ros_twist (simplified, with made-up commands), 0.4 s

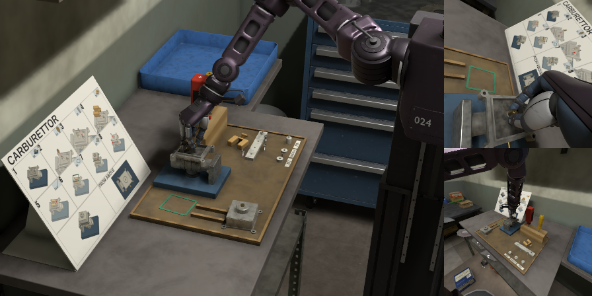R 110 -578 1024, 1 0 -100, 84 -55 1, 0, tips 9 31 105, 15 47 105, 6 37 62, -8 33 56, -18 34 50. Base. Camera 1548 127 2002, -78 -34 -53, -41 91 1

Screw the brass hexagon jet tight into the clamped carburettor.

twist: {linear: {x: 0.000, y: 0.000, z: 0.000}, angular: {x: 0.00, y: 0.00, z: 0.00}}
gripper: {position: 0.004}
thumb: {thumb_x: 0.000, thumb_y: -0.031, thumb_z: 0.005}
index: {index_x: -0.004, index_y: 0.027, index_z: 0.005}
middle: {middle_x: 0.000, middle_y: 0.000, middle_z: 0.000}
ring: {ring_x: 0.000, ring_y: 0.000, ring_z: 0.000}
little: {little_x: 0.000, little_y: 0.000, little_z: 0.000}
cmd_vel: {linear: {x: 0.000, y: 0.000}, angular: {z: 0.000}}
